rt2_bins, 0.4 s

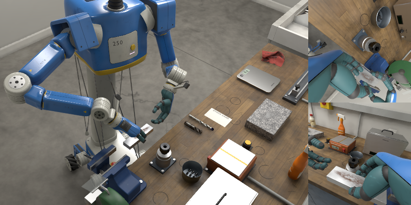R 488 -151 1033, -13 49 -86, 97 26 0, 34, tips 15 22 124, 20 70 125, 4 71 125. L 465 -50 1074, 30 -95 4, -17 -1 99, 41, tips 15 -19 125, 21 -75 125, 4 -75 125. Base. Camera 1278 -727 2127, -57 47 -68, 58 81 7

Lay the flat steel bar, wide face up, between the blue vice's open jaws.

0 124 121 123 128 128 128 206 128 128 128 128 128 128 128 128 128 118 127 87 109 155 118 145 128 128 128 128 128 128 128 128 128 128 128 128
